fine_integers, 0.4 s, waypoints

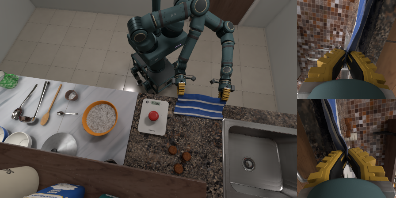R 515 -174 43, 79 -61 -11, 8 -6 99, 1. L 701 15 42, 64 -76 -5, -3 4 -100, 1. Camera 667 -504 840, -29 17 -94, 58 81 -3
51475,-17389,4257,15450,7631,6841,62,70051,1478,4151,-6755,18653,-17704,72

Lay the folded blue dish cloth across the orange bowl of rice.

55548,-23444,17518,18664,9574,5820,97,73979,-4755,17457,-7709,23267,-13794,130
